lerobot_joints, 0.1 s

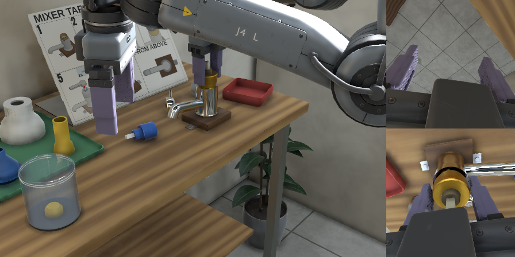R joints 8 -11 33 84 71 -75 110, 340 -410 975, 0 0 -100, 53 85 0, 57. L joints 4 -2 -18 105 -3 -110 20, 427 114 1134, 0 0 -100, 0 -100 0, 94. Torso joints 744. Base. Camera 238 740 1453, 11 -87 -48, -99 -12 0
{"right_j1.pos": 8.3, "right_j2.pos": -11.2, "right_j3.pos": 33.4, "right_j4.pos": 84.0, "right_j5.pos": 70.6, "right_j6.pos": -75.1, "right_j7.pos": 109.7, "right_grip.pos": 60, "left_j1.pos": 4.0, "left_j2.pos": -2.2, "left_j3.pos": -17.7, "left_j4.pos": 105.1, "left_j5.pos": -2.8, "left_j6.pos": -109.6, "left_j7.pos": 20.4, "left_grip.pos": 100, "t1.pos": 743.9, "forward.pos": 0.0, "left.pos": 0.0, "turn_left.pos": 0.0}

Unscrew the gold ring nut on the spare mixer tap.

{"right_j1.pos": 8.3, "right_j2.pos": -11.2, "right_j3.pos": 33.4, "right_j4.pos": 84.0, "right_j5.pos": 70.6, "right_j6.pos": -75.1, "right_j7.pos": 109.7, "right_grip.pos": 39, "left_j1.pos": 4.0, "left_j2.pos": -2.2, "left_j3.pos": -17.7, "left_j4.pos": 105.1, "left_j5.pos": -2.8, "left_j6.pos": -109.6, "left_j7.pos": 20.4, "left_grip.pos": 100, "t1.pos": 743.9, "forward.pos": 0.1, "left.pos": -0.1, "turn_left.pos": 0.0}
